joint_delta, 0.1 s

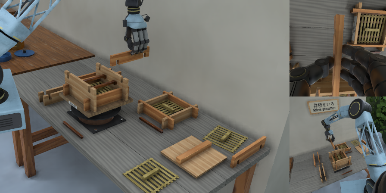R joints -5 42 31 82 -30 65 119, 764 292 290, 4 -10 -99, 25 -96 11, 9, tips 0 -18 176, 30 14 178, 0 14 178, -30 15 178. Torso joints 473. Base. Camera 79 -1117 847, 42 78 -46, 89 -44 6

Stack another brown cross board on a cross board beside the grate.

R547427508596526475481491t500515494i500493498m500493497r500494498 B500500500
